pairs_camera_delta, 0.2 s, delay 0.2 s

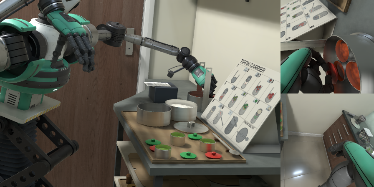R -180 -81 1239, -9 97 24, 88 19 -43, 96, tips 15 -12 123, 21 106 124, 4 106 125, -13 107 122, -28 104 102. L 322 6 2109, 58 71 39, -24 -31 92, 3, tips 18 -33 107, 19 -57 108, 6 -45 64, -10 -42 58, -22 -42 52. Base. Camera 535, 8 -97 -23

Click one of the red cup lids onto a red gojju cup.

R: position x=+0 y=+0 z=+0 index index_x=+0 index_y=+0 index_z=+0 ring ring_x=+0 ring_y=+0 ring_z=+0 | L: position x=+0 y=+5 z=+1 rotation rx=+0.3 ry=+0.1 rz=-0.3 grip=-3 thumb thumb_x=+0 thumb_y=-3 thumb_z=-1 index index_x=+1 index_y=+4 index_z=-2 middle middle_x=+0 middle_y=+0 middle_z=+1 ring ring_x=+0 ring_y=+0 ring_z=+0 little little_x=+1 little_y=+1 little_z=+1 | base forward=+0 left=+0 turn_left=+0.0
